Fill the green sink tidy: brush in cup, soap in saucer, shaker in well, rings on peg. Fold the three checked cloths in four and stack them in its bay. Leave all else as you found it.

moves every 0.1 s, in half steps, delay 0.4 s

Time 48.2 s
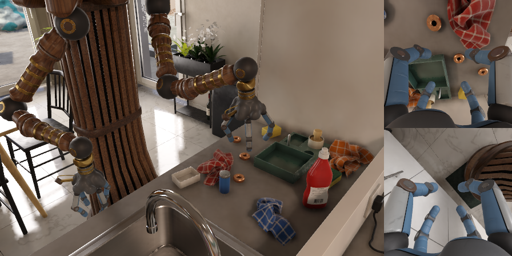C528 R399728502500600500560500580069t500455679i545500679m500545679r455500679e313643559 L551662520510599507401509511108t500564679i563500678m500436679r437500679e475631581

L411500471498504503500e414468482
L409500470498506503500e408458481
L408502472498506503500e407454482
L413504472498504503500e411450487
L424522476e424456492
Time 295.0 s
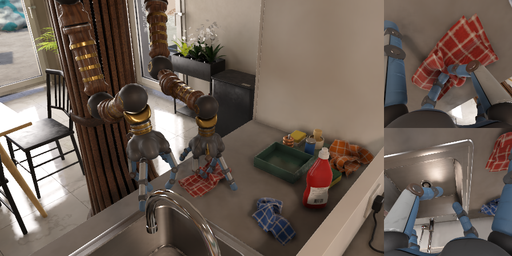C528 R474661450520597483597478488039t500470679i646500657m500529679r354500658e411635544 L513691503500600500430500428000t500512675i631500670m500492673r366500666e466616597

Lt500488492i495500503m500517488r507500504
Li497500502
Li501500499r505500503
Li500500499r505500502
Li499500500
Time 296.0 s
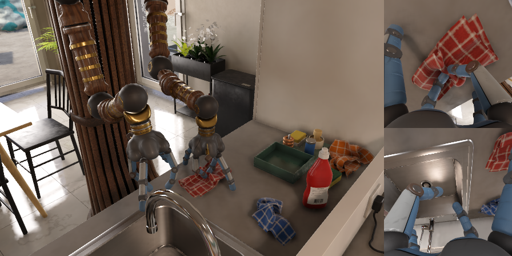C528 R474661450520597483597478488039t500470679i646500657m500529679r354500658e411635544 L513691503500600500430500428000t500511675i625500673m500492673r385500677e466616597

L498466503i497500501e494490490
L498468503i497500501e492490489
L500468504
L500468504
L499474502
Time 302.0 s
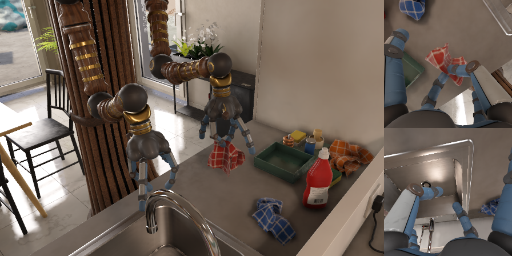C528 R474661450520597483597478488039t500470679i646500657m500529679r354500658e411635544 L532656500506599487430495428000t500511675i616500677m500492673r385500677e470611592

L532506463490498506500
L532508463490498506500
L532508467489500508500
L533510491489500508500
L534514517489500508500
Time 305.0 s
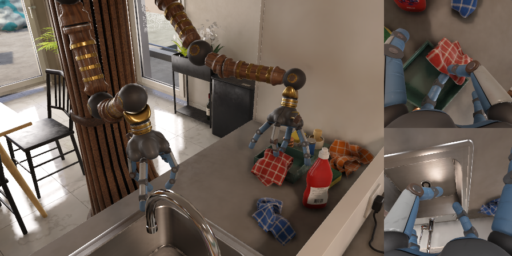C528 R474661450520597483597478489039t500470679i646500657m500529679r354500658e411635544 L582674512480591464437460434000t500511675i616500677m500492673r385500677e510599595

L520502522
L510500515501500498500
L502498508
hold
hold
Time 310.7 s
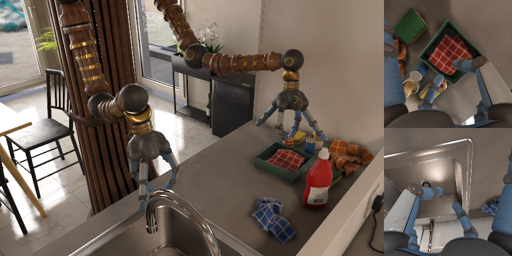C528 R477660449519597483596478482034t500473679i646500657m500527679r354500658e414633542 L591660525503598481427489433039t500529679i644500660m500471679r356500660e502605597

R547486494506530497500 L471472507502500492500
R547486494506530497500m500506503 L472470505500500491500
R548484492506530497500i501500499 L472470505500500491500
R547484494505530498500 L474472506502498492500
R547486494505530498500e549470486 L476480505501498494500
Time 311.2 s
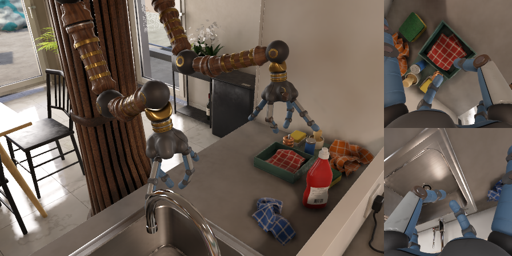C528 R489657447516597484586478454017t500481677i643500660m500517676r357500660e423630537 L584652526511598481426496433043t500531679i644500660m500469679r356500660e495610599

R547486494506530497500 L480486503499500497500
R547486494506530497500 L482490504498500499500
R546486496506530497500 L480492503498500499500
R546490500504530497500 L481490501498500499500
R542494503500530500500 L481490501497500496500
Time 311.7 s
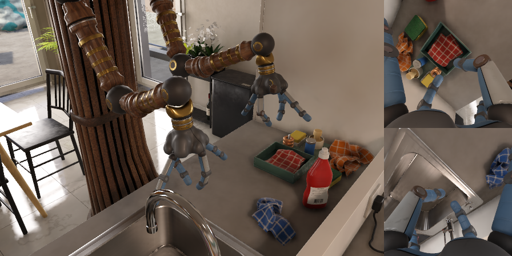C528 R502654444514598486568481430025t500478679i646500658m500522679r354500657e435623532 L577645526520596482427502432043t500531679i644500660m500469679r356500660e488615601

R541496505499530502500 L481490501
R541494505499530502500 L480490503498500499500
R541494505500530500500 L482490504498500499500
R543496506500530500500 L483492502498500499500
R541496505500530500500 L481490501497500498500
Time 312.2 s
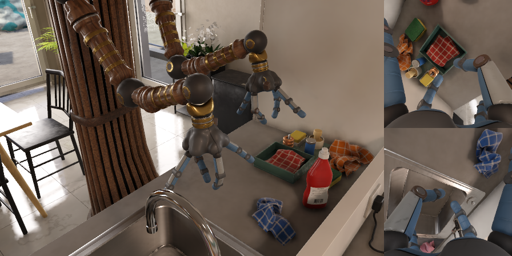C528 R516652443511599487541484410025t500478679i646500658m500523679r354500657e448614529 L572642526522595480427503432043t500531679i644500660m500469679r356500660e484617603

R543494506500530500500 L481490501
R543494506500530500500 L481490501499500497500
R541494505499530502500 L482490504497500496500
R541496505499530502500 L482490504
R543494506500528500500 L481490501498500499500
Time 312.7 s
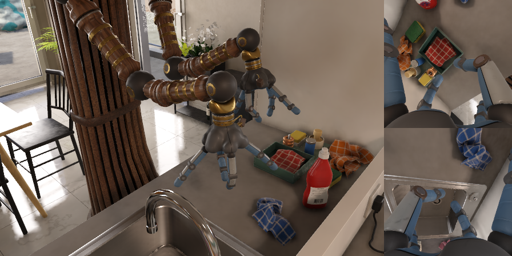C528 R527652443506599486516485402025t500478679i646500658m500523679r354500657e455608529 L567640526523595478427502432043t500531679i644500660m500469679r356500660e481619605

R541494505500528500500 L481490501498500499500
R541496505500530500500 L480490503497500496500
R541496505500530500500 L480490503
R538494505500528500500 L483492502498500499500
R521494503498516499500 L490494501
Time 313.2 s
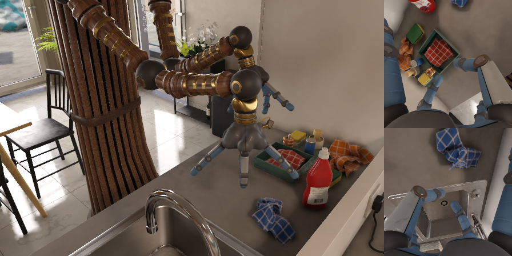C528 R540651443500599486484486402025t500478679i646500658m500523679r354500657e467594526 L562637525526594476427503432043t500531679i644500660m500469679r356500660e478621607

R505496503
R498498503499500497500
hold
L500498504
hold
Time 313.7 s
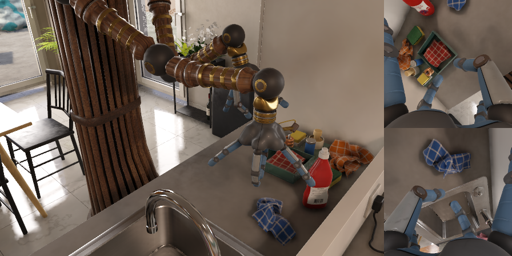C528 R549650443495599487462486408025t500478679i646500658m500523679r354500657e473583522 L558636525527593475427503432043t500531679i644500660m500469679r356500660e476622608

L502498505
L502500505
hold
hold
L501498503
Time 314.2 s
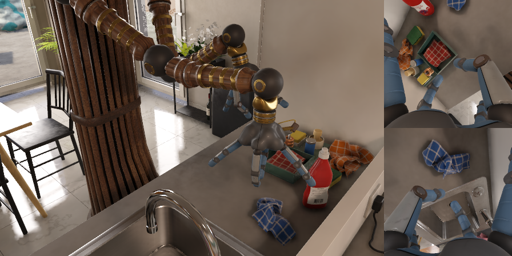C528 R549650443497599487462486409025t500478679i646500658m500523679r354500657e473584523 L558636525527593475427503432043t500531679i644500660m500469679r356500660e476622608

hold
R500502504 L500502504
R500512504e504502493 L500514504e498512495
R498528503e504520493 L498528503e499528493
R497542505e502530492 L499542502e502540497
R498546503e502530492 L499548502e502540501
R498542503e502528492 L500542504e501538498
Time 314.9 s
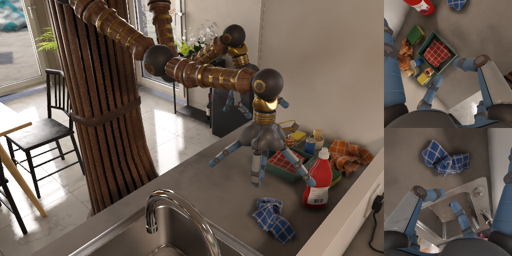C528 R549651443497599487462486409025t500478679i646500658m500523679r354500657e473584523 L558636525527593475427503432043t500531679i644500660m500469679r356500660e476622608

R498538503e502528492 L500538504e501538498
R498534503e502528492 L498536503e502536497
R498534503e502528492 L498536503e502536497
R498534503e502528492 L499534502e503536495
R498536503e502528492 L501536503e503536495
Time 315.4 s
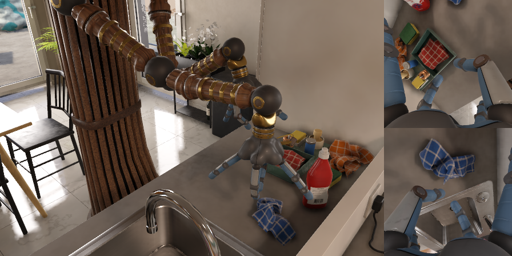C528 R549664443496599487462486409025t500478679i646500658m500523679r354500657e473596522 L558649525527593475427503432043t500531679i644500660m500469679r356500660e475635609

R498530503e504528493 L501532503e503534495
R498516503e504522493 L498520503e503528490
L498504503
hold
hold
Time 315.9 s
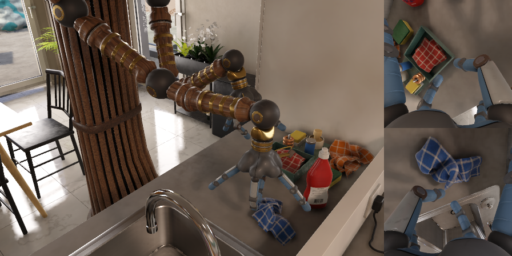C528 R549674443496599487462486409025t500478679i646500658m500523679r354500657e473604522 L558659525527593475427503432043t500531679i644500660m500469679r356500660e475643609

hold
hold
R499510506
R497520510499500502500
R494522510
R497520510500502500500
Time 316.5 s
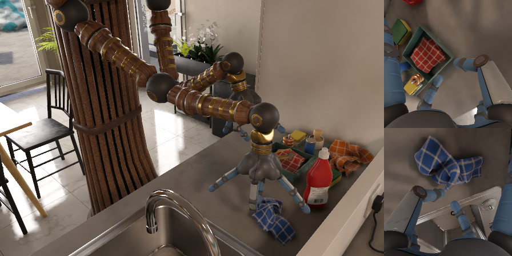C528 R549675443497599487462486409025t500478679i646500658m500523679r354500657e473609523 L558660525527593475427503432043t500531679i644500660m500469679r356500660e476647608

R500516504
R503512502500500500500
R504510500
R504510500
R504512500
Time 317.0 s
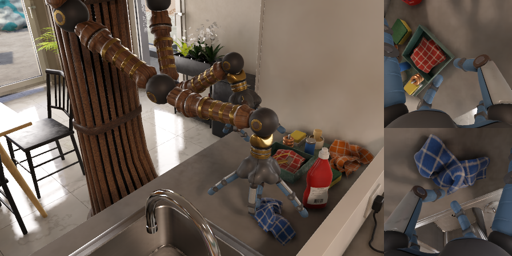C528 R549681445496599487461486409025t500478679i646500658m500523679r354500657e473610523 L558661525527593475427503432043t500531679i644500660m500469679r356500660e476647608

R504510500
R502504501
hold
hold
hold
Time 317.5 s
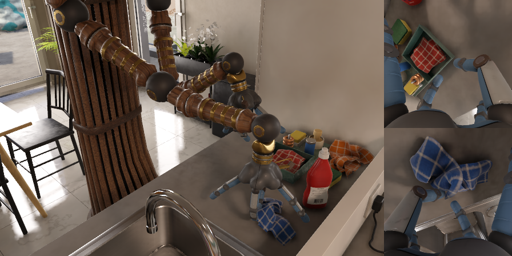C528 R550685444495599487461486409025t500478679i646500658m500523679r354500657e473606520 L558661525527593475427503432043t500531679i644500660m500469679r356500660e476647608

Rt500505500m500495500
hold
Rt500505500m500495500
Rt500505500m500495500
Rt500502499m500496498r501500501
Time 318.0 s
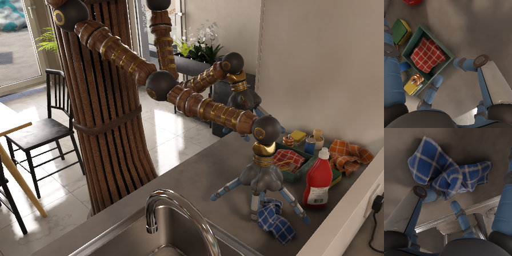C528 R551685443496599487462486409024t500478679i646500658m500522679r354500657e473606520 L558661525527593475427503432043t500531679i644500660m500469679r356500660e476647608

Rt500509495i495500504m500487493r505500504
Rt500502499i500500501m500497498r500500501
Rt500506497i497500503m500492496r503500503
Rt500510495i494500505m500486492r507500505
Rt500514491i492500506m500479486
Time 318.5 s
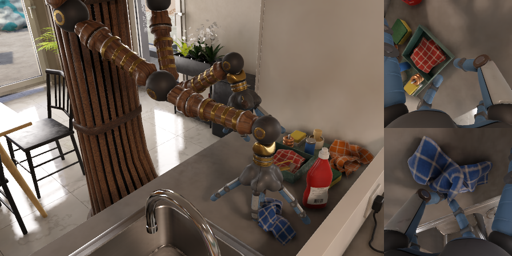C528 R551685443496599487462486409010t500485678i646500658m500515678r354500658e473606520 L558661525527593475427503432043t500531679i644500660m500469679r356500660e476647608

Rt500513492i492500506m500482488r508500506
Rt500511493i492500506m500483489r508500505
Rt500510494i492500505m500485491r508500505
Rt500509494i492500505m500486491r508500505
Rt500509495i492500505m500487492r508500505
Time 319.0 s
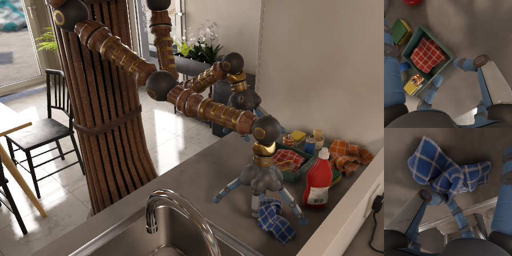C528 R551685443496599487462486409000t500490676i637500664m500508675r364500665e473606520 L558661525527593475427503432043t500531679i644500660m500469679r356500660e476647608

Rt500508495i492500505m500489493r508500505
Rt500508496i491500505r509500504
Rt500507496m500490494r508500504
Ri495500502m500491494r506500503
Rt500512493m500484489r501500501
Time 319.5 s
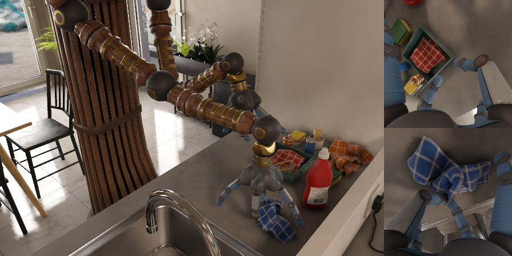C528 R551685443496599487462486409000t500490676i625500673m500508675r376500673e473606520 L558661525527593475427503432043t500531679i644500660m500469679r356500660e476647608

Rt500515490m500479485
Ri499500500r501500500
hold
Ri499500501
hold
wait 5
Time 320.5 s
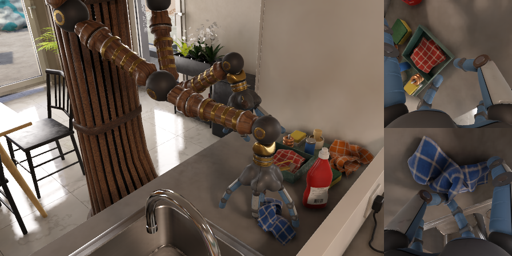C528 R551685443496599487462486409000t500490676i616500677m500509675r385500677e473606520 L558661525527593475427503432043t500531679i644500660m500469679r356500660e476647608

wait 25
R490482506500494496500
R481466510502486492500
R474462513503484490500
R475462511503484490500
R475462511503484490500
R475464511503484490500
R467472514497480494500
R457478520490474497500
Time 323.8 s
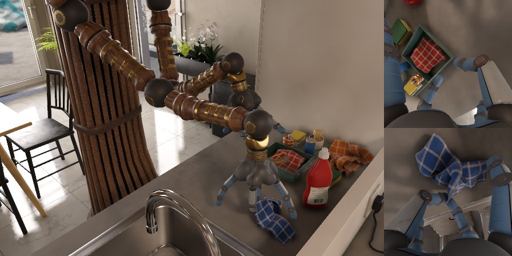C528 R548680445502599488468489406000t500490676i616500677m500509675r385500677e470615525 L558661525527593475427503432043t500531679i644500660m500469679r356500660e476647608

R451480523489470499500
R452480521488470500500
R453480522488472500500
R452482524488472500500
R452482521489470499500
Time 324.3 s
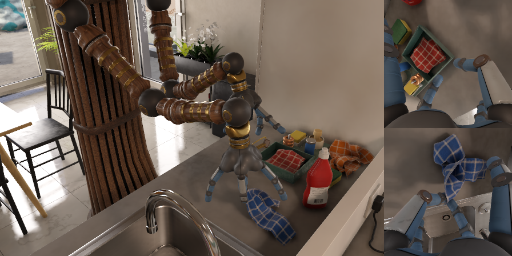C528 R538671448513598486489487401000t500490676i616500677m500509675r385500677e460631533 L558661525527593475427503432043t500531679i644500660m500469679r356500660e476647608

R452480521489470499500
R452480521488472498500
R452480521487472499500
R452480521488470500500
R454482520489474499500
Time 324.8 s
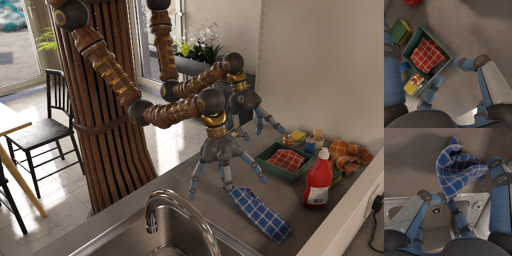C528 R525666453520596479517476404000t500490676i616500677m499509675r385500677e447643539 L558661525527593475427503432043t500531679i644500660m500469679r356500660e476647608

R472490514494484499500m501478485
hold
hold
hold
hold
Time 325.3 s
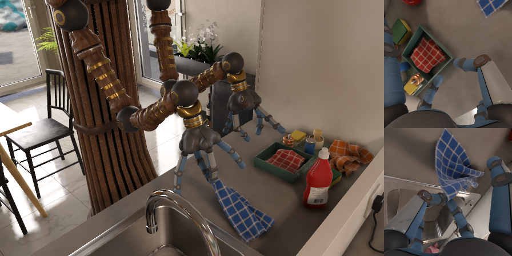C528 R513661458527593474539465415000t500490676i616500677m499509675r385500677e436651543 L558661525527593475427503432043t500531679i644500660m500469679r356500660e476647608

hold
hold
hold
R488506500501496503500 L498498495504514497500
R476512498500492504500 L495498484508526498500
R472514496500492504500 L495500481510528499500
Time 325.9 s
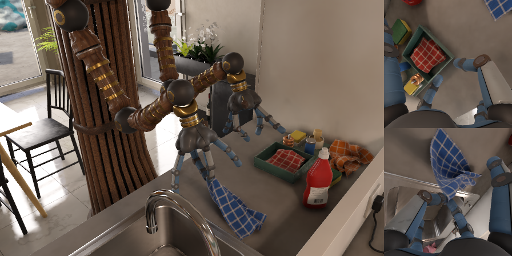C528 R512661458527593474541465416000t500490676i616500677m499509675r385500677e435651543 L558661525527593475427503432043t500531679i644500660m500469679r356500660e476647608

R472516496500492504500 L494500483511528497500
R472516496500492504500 L495498484511528497500
R474514497500492504500 L495496484510528499500
R473514499502492505500 L494498483510528499500
R473514499502492505500 L495498481510528499500
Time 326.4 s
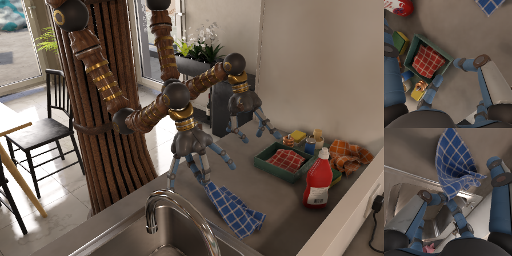C528 R507664457526594476547466418000t500490676i616500677m498508675r385500677e432652543 L557661521524594477414509449043t500531679i644500660m500469679r356500660e478645605

R472514496499492506500 L495498481510528499500
R472514496499492506500 L495498481508528498500
R475514500500492504500 L495498481508528498500
R475514504501494503500 L495498484510528499500
R474514506501494503500 L493500480510528499500
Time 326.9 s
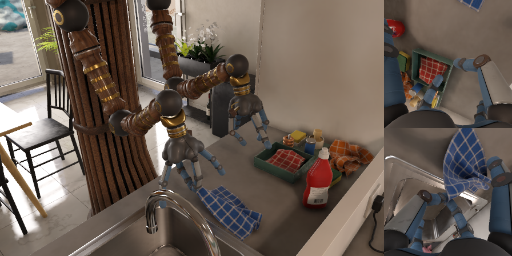C528 R500668456523595479554469422000t500490676i616500677m498508675r385500677e429654543 L556661516520596480405514473043t500531679i644500660m500469679r356500660e481641601

R475514504502492505500 L493504476507528499500
R475514504502492505500 L494506474506530501500
R475514504500494504500 L494504474506530501500
R475514504500494504500 L492504473506528501500
R474514506503494504500 L493504476506528501500
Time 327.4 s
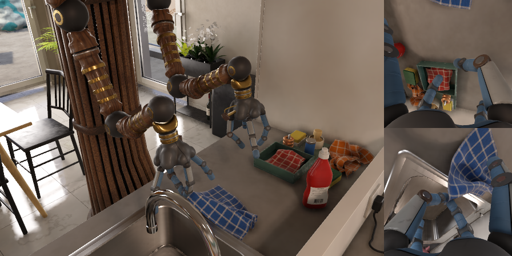C528 R492673455521596481562472426000t500490676i616500677m498508675r385500677e424656544 L554662508516597485402517505043t500531679i644500660m500469679r356500660e486636596

R476514507503494504500 L493504476506530501500
R476512505500494504500 L494506474506528501500
R485506503 L492506473506528501500
L492504473506530501500
L494504474507530499500
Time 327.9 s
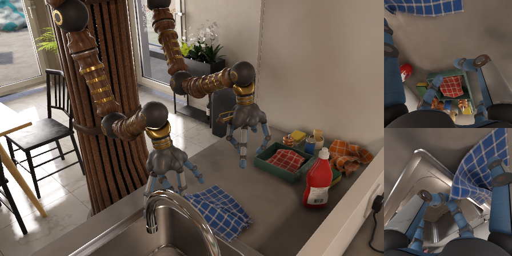C528 R486678456518597483567475430000t500490676i616500677m498508675r385500677e421657545 L552663501512599488406515531043t500531679i644500660m500469679r356500660e489631592

L494504474504528500500
L488508473503528502500
L483510470505530503500
L482512467505530503500
L480510466504530505500
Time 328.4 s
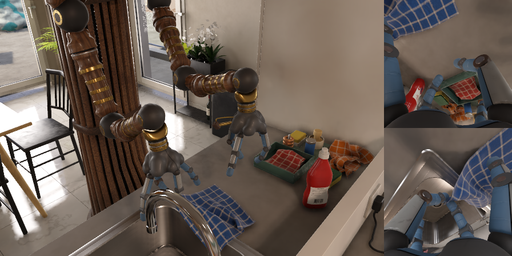C528 R483679456517597483569476431000t500490676i616500677m498508675r385500677e419658545 L550666493508599493419511558043t500531679i644500660m500469679r356500660e493623586

L482510467504530505500
L482510467503528504500
L482510467503528504500
L483508470503528504500
L488502484501518503500
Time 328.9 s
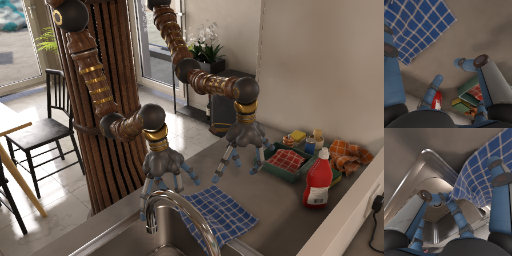C528 R483679456517597483568476431000t500490676i616500677m498508675r385500677e419658545 L545669483503600497439504579043t500531679i644500660m500469679r356500660e496613579

hold
R500498504500498500500
hold
hold
hold
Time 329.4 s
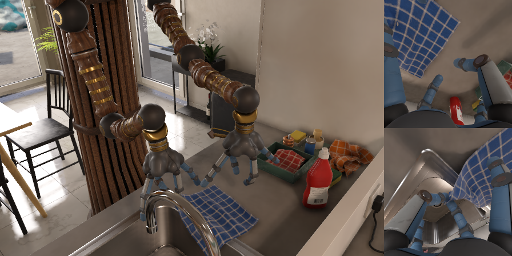C528 R483679456517597483568476431000t500490676i616500677m498508675r385500677e419658545 L542672475500600501458499591043t500531679i644500660m500469679r356500660e499597571

hold
hold
hold
R497498505 L497498505
R492500514498498499500 L491500509500494500500
R486500524497496498500 L483500514500490500500
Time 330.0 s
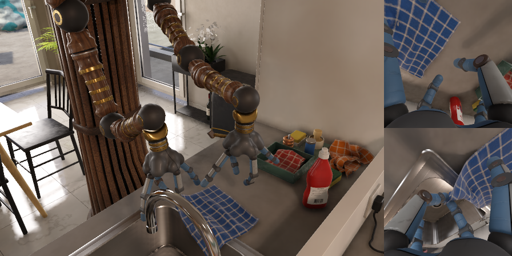C528 R483679456517597484569476432000t500490676i616500677m498508675r385500677e419658545 L542672475500600500458500591043t500531679i644500660m500469679r356500660e499597571

R482502529495496497500 L480502516500490500500
R481502530495496497500 L480502516500490500500
R481502530497494498500 L481502514500490500500
R482502529497494498500 L481502514500490500500
R483504527497496498500 L481502514500490500500
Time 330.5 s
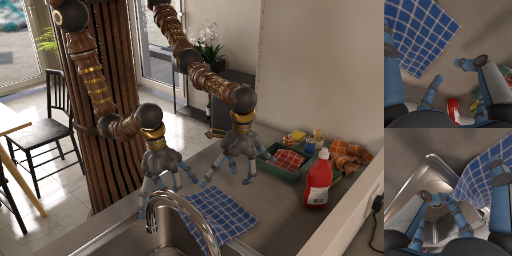C528 R481680459519597482570474434000t500490676i616500677m498508675r385500677e416659548 L539672476500600500453500588043t500531679i644500660m500469679r356500660e498601572

R482504529497496498500 L481502514500490500500
R483502530497494498500 L482502513500490500500
R483502530497494498500 L481502514500490500500
R482502529497494498500 L481502514500490500500
R483502527497496498500 L482502513500490500500
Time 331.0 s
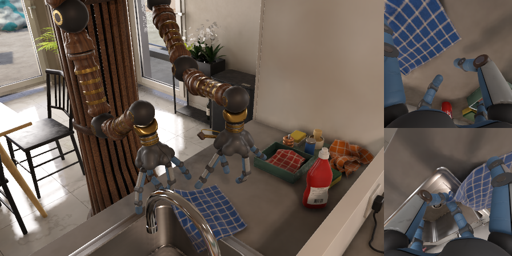C528 R475681467522595479573470438000t500490676i616500677m498508675r385500677e405663556 L534674479500600500444501583043t500531679i644500660m500469679r356500660e492611576

R490500517497498498500 L489500508
hold
R501498503
hold
hold
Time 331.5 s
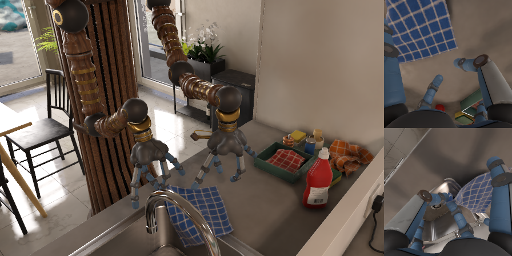C528 R471682474525594476575466443000t500490676i616500677m498508675r385500677e396665562 L529674482500600499437501578043t500531679i644500660m500469679r356500660e489616578

hold
L489506503500504500500t500497500i502500498m500502500r498500498
L480516503500508500500t500492500m500508500
L477520503500508500500t500488500m500512500
L480518503500508500500t500490500m500512500
L478516502500508500500t500495497i502500498m500508496r498500498
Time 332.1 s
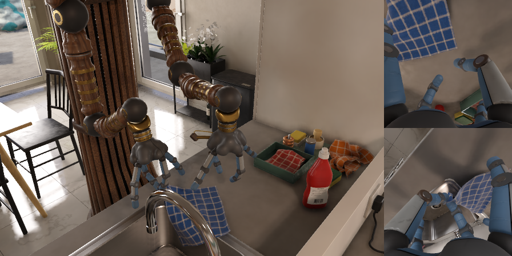C528 R471682474525594476575466443000t500490676i616500677m498508675r385500677e396665562 L529675482500600500437500578043t500531679i644500660m500469679r356500660e489616578

L478516502500510500500t500498500i503500497m500502500r497500497
L477518503500510500500t500497499m500504498
L477520503500508500500t500490496i501500499m500513494r499500499
L478518502500508500500t500500501i504500496m500500501r496500496
L480516503499508502500t500498499i503500497m500503499r497500497
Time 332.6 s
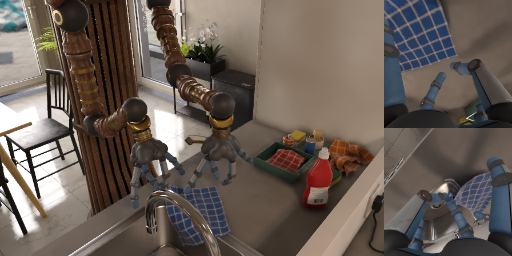C528 R471682474525594476575466443000t500490676i616500677m498508675r385500677e396665562 L523680482500600500444500583017t500519677i642500661m500482677r358500661e486619580

L489516503497506501500t500494497i500500499m500508495r500500499
L498514503498502499500t500503501i503500497m500496502r497500497
L500512504t500505503i503500497r497500497
L500512504i504500496r496500496
L499510502
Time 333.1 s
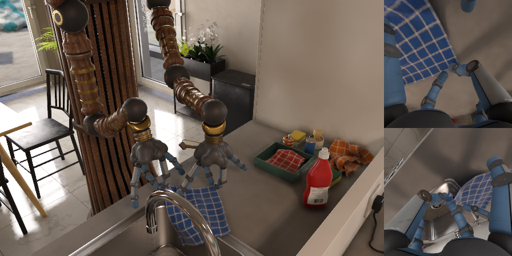C528 R471682474525594476575466443000t500490676i616500677m498508675r385500677e396664562 L518686481500600501451499587009t500515677i641500662m500486676r359500662e484620580

L499506502
L500504504r494500495
L500504504i506500495
hold
Lr495500496
